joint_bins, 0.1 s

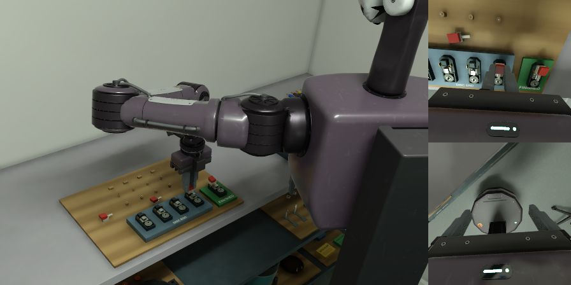R joints -4 2 -29 115 -1 -111 29, 370 -58 41, 0 0 -100, 0 -100 0, 110. L joints 82 73 -100 117 -75 -10 -15, 375 313 64, 0 0 -100, 52 -85 0, 15. Torso joints 743. Base. Camera -682 472 888, 83 -17 -53, -15 -99 8

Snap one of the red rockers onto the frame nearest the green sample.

128 128 128 128 128 128 128 255 127 128 128 128 129 127 128 20 128 128 128 128
